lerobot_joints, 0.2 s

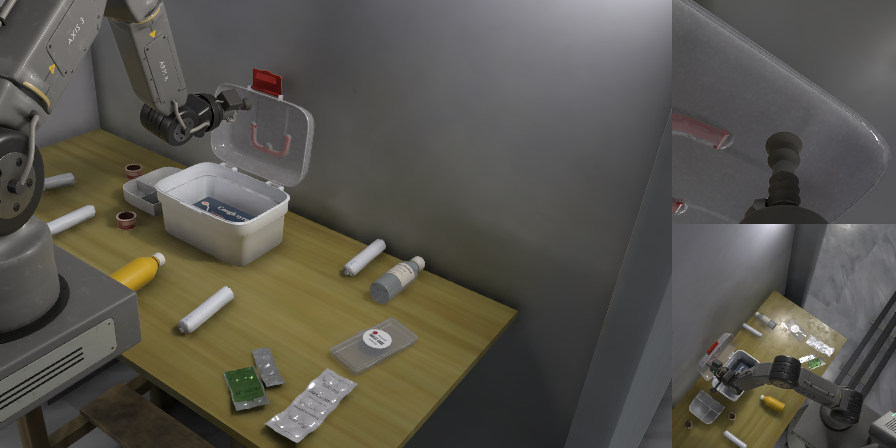R joints -18 49 4 106 23 -60 30, 678 170 948, 99 2 -14, 8 75 66, 0. Torso joints 497. Base. Camera -257 -699 1443, 71 49 -51, 59 -80 6
{"j1.pos": -18.1, "j2.pos": 48.7, "j3.pos": 3.9, "j4.pos": 106.5, "j5.pos": 22.8, "j6.pos": -59.7, "j7.pos": 29.8, "grip.pos": 0, "t1.pos": 496.7, "forward.pos": 0.0, "left.pos": 0.0, "turn_left.pos": 0.0}

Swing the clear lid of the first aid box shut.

{"j1.pos": -19.3, "j2.pos": 50.7, "j3.pos": 3.4, "j4.pos": 108.9, "j5.pos": 21.2, "j6.pos": -71.8, "j7.pos": 32.4, "grip.pos": 0, "t1.pos": 496.7, "forward.pos": 0.0, "left.pos": 0.0, "turn_left.pos": 0.0}
